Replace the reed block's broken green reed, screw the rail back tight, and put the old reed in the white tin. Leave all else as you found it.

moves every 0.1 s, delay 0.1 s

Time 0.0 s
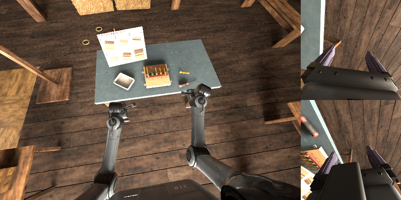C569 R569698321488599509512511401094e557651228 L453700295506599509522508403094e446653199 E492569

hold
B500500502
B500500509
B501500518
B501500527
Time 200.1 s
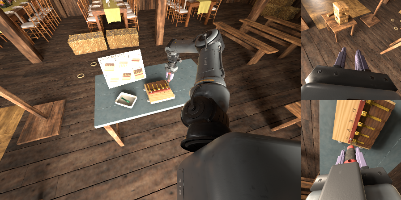C553 R541663428501600499438501579032e562560364 L410644064429561535544500590030e521567077 E419553

R499506502501557500500e503515501
R500505502501557501500
R500505502501556501500
R500505502501557500500
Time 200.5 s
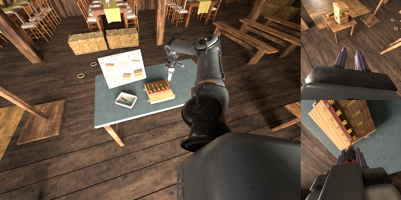C553 R540663429500600499520501598032e563566364 L410644064429561535544500590030e521567077 E419553

R500505501501557500500
R501505501501557500500
R502505501501557500500
R502505500501557500500
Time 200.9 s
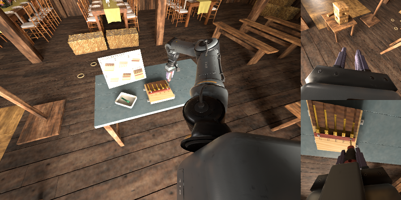C553 R541663430500600499588500548032e563568364 L410644064429561535544500590030e521567077 E419553

R502505500501557500500
R502505499501557500500
R502503499501553500500e507509498
R501495499501533500500
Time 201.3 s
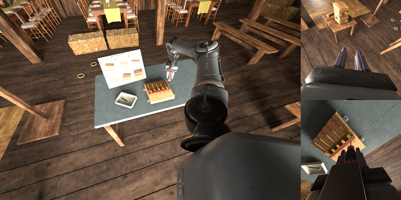C553 R542663430500600499593499464032e564571364 L410644064429561535544500590030e521567077 E419553

R500485500501508500500
R500482501501479500500
R499487501500456500500
R497494500499446500500
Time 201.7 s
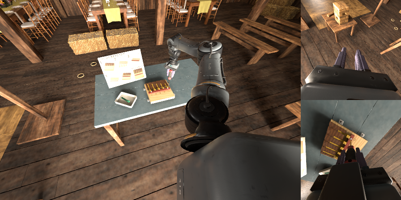C553 R542658430500600500588500452032e567570363 L410643064429561535544500590030e522567077 E419553

R497499500500444500500
R498500500500444500500
R498500500500445500500
R498500499500445500500
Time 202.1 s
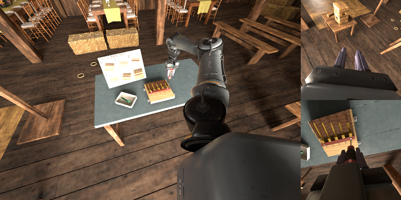C553 R541656430500600500594500533032e565567364 L410643064429562535544500590030e521567077 E419553

R498500498500444500500e501494499
R499500498500444500500
R499500498500444500500
R500500498500444500500
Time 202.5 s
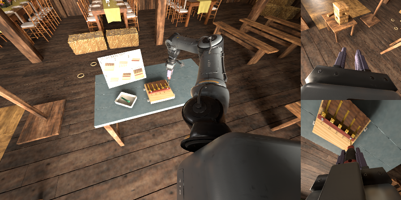C553 R540656429500600500537500593032e565564363 L410643064429562535544500590030e521567077 E419553

R500500498500445500500
R501500498500445500500
R501499498500446501500e500493499
R501499499500455501500
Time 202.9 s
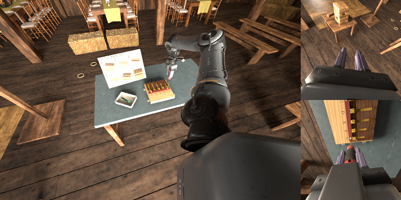C553 R540656428500600500454500589032e564559363 L410643064429561535544500590030e521567077 E419553

R501500499500467500500
R501500499500482500500
R500500500500494500500
hold
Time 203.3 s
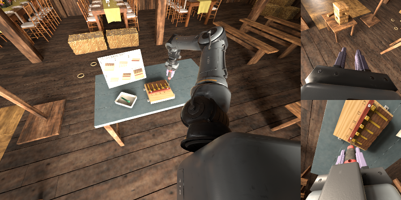C553 R541656428500600500416500555032e564557363 L410643064429561535544500590030e521567077 E419553

hold
hold
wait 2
R500510500
R500520500500501500500
